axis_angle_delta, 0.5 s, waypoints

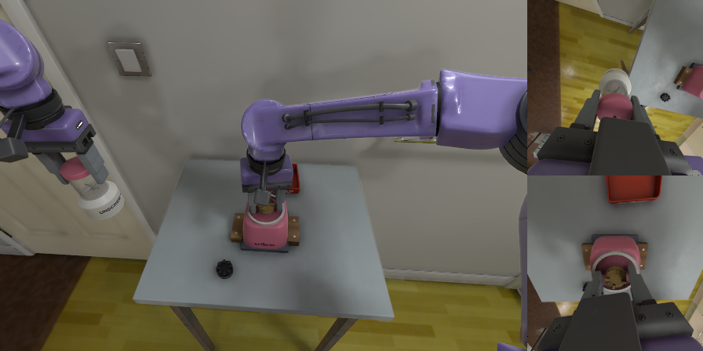R 473 -44 111, 0 0 -100, 2 -100 0, 45. L 482 286 226, 0 0 -100, -9 -100 0, 52. Base. Camera 130 -7 566, 68 -6 -73, -9 -100 0

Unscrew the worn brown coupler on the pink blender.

right position: 0.0 0.0 0.0; rotation: 0.00 0.00 -1.00 71.5
left position: 0.0 0.0 0.0; gripper: 4.2
base: 0.0 0.0 0.0
